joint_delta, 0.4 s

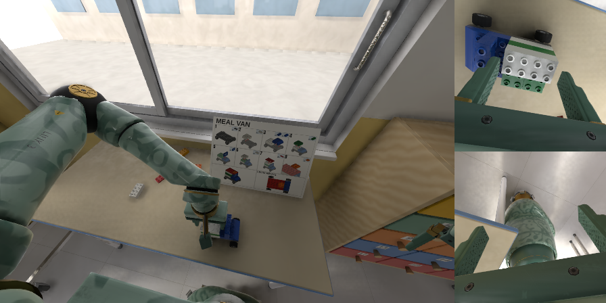R joints 107 97 -107 126 -128 110 -137, 295 -441 202, -16 1 -99, -76 -64 12, 110. L joints 102 25 -125 128 -130 74 -89, 320 106 105, -1 0 -100, -8 100 0, 71. Torso joints 297. Base. Camera 161 16 614, 68 14 -72, 20 -98 0

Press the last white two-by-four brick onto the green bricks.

R500500500499500499500500 L531665476526506498536503 B500500500
